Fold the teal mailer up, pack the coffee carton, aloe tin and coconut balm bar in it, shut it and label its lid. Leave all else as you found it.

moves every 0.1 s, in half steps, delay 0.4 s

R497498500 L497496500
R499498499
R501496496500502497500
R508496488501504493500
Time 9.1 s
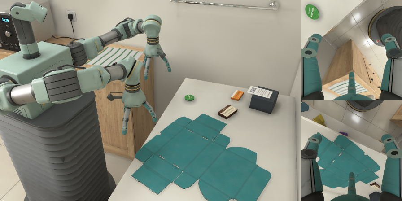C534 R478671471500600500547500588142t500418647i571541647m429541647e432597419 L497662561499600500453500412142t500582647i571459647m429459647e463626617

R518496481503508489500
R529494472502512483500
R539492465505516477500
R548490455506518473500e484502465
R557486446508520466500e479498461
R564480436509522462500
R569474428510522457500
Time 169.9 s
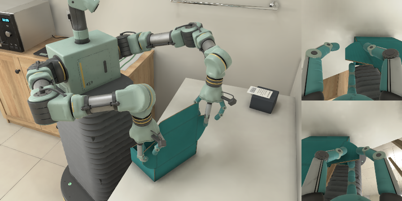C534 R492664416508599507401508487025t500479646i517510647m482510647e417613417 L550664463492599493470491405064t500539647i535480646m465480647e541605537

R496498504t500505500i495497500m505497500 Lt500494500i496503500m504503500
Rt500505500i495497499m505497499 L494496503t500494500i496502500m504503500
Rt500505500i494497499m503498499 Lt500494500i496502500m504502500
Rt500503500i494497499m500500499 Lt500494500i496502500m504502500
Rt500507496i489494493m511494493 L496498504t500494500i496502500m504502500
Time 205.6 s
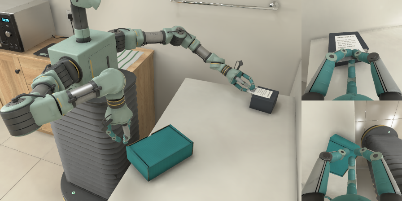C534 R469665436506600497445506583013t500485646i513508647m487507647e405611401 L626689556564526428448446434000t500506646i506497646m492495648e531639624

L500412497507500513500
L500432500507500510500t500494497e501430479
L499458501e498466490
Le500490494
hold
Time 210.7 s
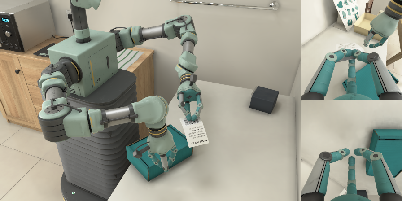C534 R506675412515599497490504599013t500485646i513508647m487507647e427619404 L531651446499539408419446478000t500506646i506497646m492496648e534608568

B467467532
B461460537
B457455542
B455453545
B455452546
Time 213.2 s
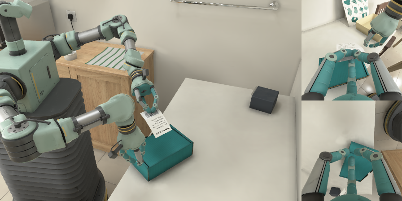C534 R482675419515599503458504591013t500485646i513508647m487507647e410619385 L494651459529539413431446452000t500506646i506497646m492496648e456608575

R557506565 L499598507e500620508
R580510590500498500500 L495582509e496602507
R590512602 L493568510500498500500e493582507
R592514604499496499500 L495544509e494552503
R587518600 Le497526500
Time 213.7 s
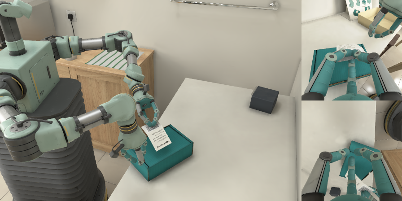C534 R484675421515599503458504591013t500485646i513508647m487507647e411619386 L494670460531539413432445451000t500506646i506497646m492496648e459627577

R564538578
R538556553
R515562528
R502556513
R499536504
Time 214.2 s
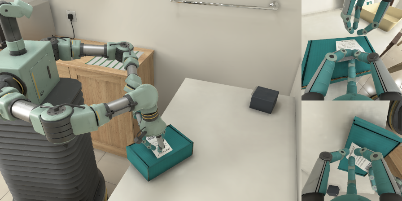C534 R502679440515599503456504590013t500485646i513508647m487507647e428620404 L494681461532539414433445451000t500506646i506497646m492496648e458643579

hold
hold
Ri503501502 Lt500493496i490505494m514508491
Ri504501502m500501500 Lt500492496i489506493m515509490
Lt500491495i488507492m517510489
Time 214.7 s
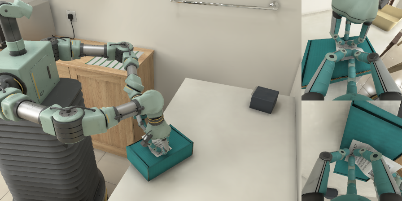C534 R505688445515599503456504590012t500485646i511507645m487507647e433626411 L494681461532539414433445450000t500506646i506497646m492496648e458643579

Ri504502503 Lt500493496i491505494m513507492
R499512499i505502503 Lt500498499i497502498m504503498
R499516499i505502504 Lt500501500i501500500m499500500
Ri506503504 Lt500502500i502499500m498499500
Lt500503500i503498500m497498500
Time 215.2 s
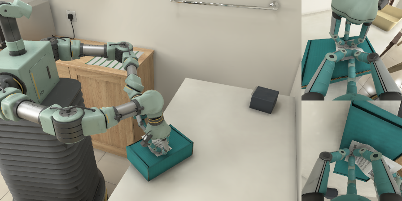C534 R505688445515599503456505590012t500485646i511507645m487507646e433626411 L494682461532539414433445450000t500506646i506497646m492496648e458643579

R499516499i507503504 Lt500504500i503498500m497498500
Rt500499501i507504505 L499500501t500507500i506497500m493496498
Ri508504505 L493498507t500507501m493496498
L488496516i504498501m494497498e495510520
Ri509505505 L482494524m498499498e492516528
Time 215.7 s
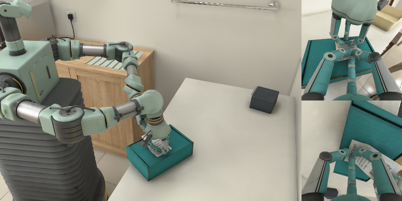C534 R505688445516599502456505590012t500485646i511506645m487508646e433627411 L493681461532539414433445451005t500509646i509495646m490494648e458643579

L478492529t500501500m502502497e491516533
L477490533m505505496e491510536
Ri511503506 L475492532m505507496
Ri512502506 L481492523m507509496
Ri513501506 L489496514m503503500
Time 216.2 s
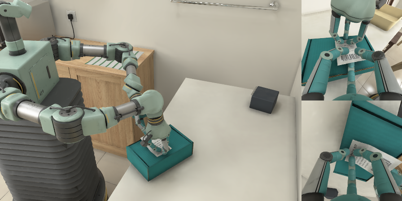C534 R505688445515599503456504590012t500486647i510508645m487508646e433626411 L492681463532539414433445451023t500516647i514492647m479486648e458644581

Rt500499500i514501506 Lm501500502
Ri515501506 Lm500499502
Ri516501506
Ri517501506
Ri518501506
